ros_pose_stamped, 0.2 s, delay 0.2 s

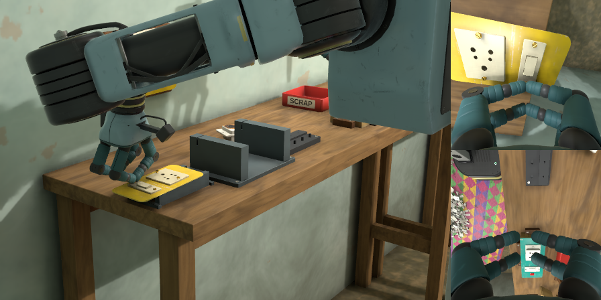R 394 -432 144, 0 0 -100, 100 0 0, 14, tips 19 -15 109, 19 15 109, -19 15 109, -19 -15 110. L 489 149 26, 11 -2 -99, -13 99 -4, 0, tips 19 6 109, 19 -6 109, -19 -5 108, -19 5 108. Base. Camera -313 898 434, 59 -75 -31, -79 -62 0
right_pose: {position: {x: 0.3936, y: -0.4316, z: 0.1442}, orientation: {x: 0.707, y: 0.708, z: -0.001, w: 0.002}}
right_gripper: {position: 0.0138}
right_thumb: {thumb_x: 0.0186, thumb_y: -0.0150, thumb_z: 0.1093}
right_index: {index_x: 0.0186, index_y: 0.0149, index_z: 0.1093}
right_middle: {middle_x: -0.0186, middle_y: 0.0151, middle_z: 0.1092}
right_ring: {ring_x: -0.0186, ring_y: -0.0154, ring_z: 0.1095}
left_pose: {position: {x: 0.4887, y: 0.1495, z: 0.0263}, orientation: {x: -0.065, y: 0.996, z: -0.016, w: 0.054}}
left_gripper: {position: 0.0000}
left_thumb: {thumb_x: 0.0186, thumb_y: 0.0060, thumb_z: 0.1087}
left_index: {index_x: 0.0186, index_y: -0.0060, index_z: 0.1091}
left_middle: {middle_x: -0.0186, middle_y: -0.0049, middle_z: 0.1081}
left_ring: {ring_x: -0.0186, ring_y: 0.0048, ring_z: 0.1079}
base: {forward: 0.0000, left: 0.0000, turn_left: 0.000}

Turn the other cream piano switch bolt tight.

right_pose: {position: {x: 0.3938, y: -0.4323, z: 0.1439}, orientation: {x: 0.707, y: 0.708, z: 0.000, w: 0.002}}
right_gripper: {position: 0.0134}
right_thumb: {thumb_x: 0.0186, thumb_y: -0.0150, thumb_z: 0.1092}
right_index: {index_x: 0.0186, index_y: 0.0150, index_z: 0.1092}
right_middle: {middle_x: -0.0186, middle_y: 0.0156, middle_z: 0.1094}
right_ring: {ring_x: -0.0186, ring_y: -0.0154, ring_z: 0.1096}
left_pose: {position: {x: 0.4878, y: 0.1358, z: 0.0261}, orientation: {x: 0.187, y: 0.980, z: -0.035, w: 0.059}}
left_thumb: {thumb_x: 0.0186, thumb_y: -0.0055, thumb_z: 0.0989}
left_index: {index_x: 0.0186, index_y: 0.0106, index_z: 0.0930}
left_middle: {middle_x: -0.0186, middle_y: 0.0096, middle_z: 0.0950}
left_ring: {ring_x: -0.0186, ring_y: -0.0102, ring_z: 0.0939}
base: {forward: 0.0000, left: -0.0001, turn_left: 0.000}
